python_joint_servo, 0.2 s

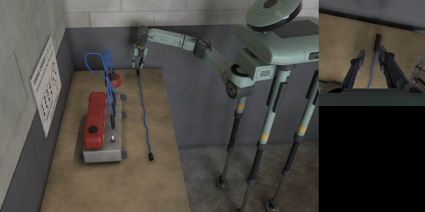R joints 83 100 -85 61 -92 88 68, 655 -557 88, 12 -21 -97, -99 -3 -12, 36. Torso joints 581. Base. Camera 1009 1198 1091, -22 -77 -60, -96 27 2
arm.servo_j([1.442, 1.747, -1.484, 1.062, -1.613, 1.540, 1.182])
arm.gripper.move(0.036)
torso.move(0.581)
base.move(0.000, 0.000, 0.000)

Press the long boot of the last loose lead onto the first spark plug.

arm.servo_j([1.357, 1.744, -1.524, 0.893, -1.604, 1.617, 1.194])
